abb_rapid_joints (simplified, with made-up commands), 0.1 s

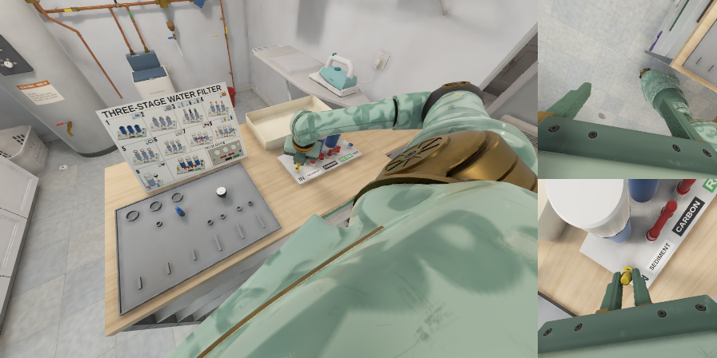R joints 30 82 -50 120 79 -89 128, 357 -453 81, 17 -24 -96, -85 -52 -2, 16. L joints -17 87 46 115 160 -149 87, 318 466 334, 0 0 -100, 0 -100 0, 110. Torso joints 406. Base. Head -43 52. Camera 98 -51 575, 44 -42 -79, -69 -73 0
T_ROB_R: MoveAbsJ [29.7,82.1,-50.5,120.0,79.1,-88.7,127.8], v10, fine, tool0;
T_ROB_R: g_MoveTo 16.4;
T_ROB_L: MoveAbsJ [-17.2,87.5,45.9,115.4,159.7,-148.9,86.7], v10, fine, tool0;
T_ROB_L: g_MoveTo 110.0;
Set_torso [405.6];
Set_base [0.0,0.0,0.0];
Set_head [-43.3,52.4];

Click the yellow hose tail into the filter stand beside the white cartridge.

T_ROB_R: MoveAbsJ [29.4,81.5,-50.7,119.4,78.2,-88.3,127.7], v30, fine, tool0;
T_ROB_R: g_MoveTo 0.4;
T_ROB_L: MoveAbsJ [-17.2,87.5,45.9,115.3,159.7,-148.9,86.6], v10, fine, tool0;
Set_base [-0.1,0.0,0.0];
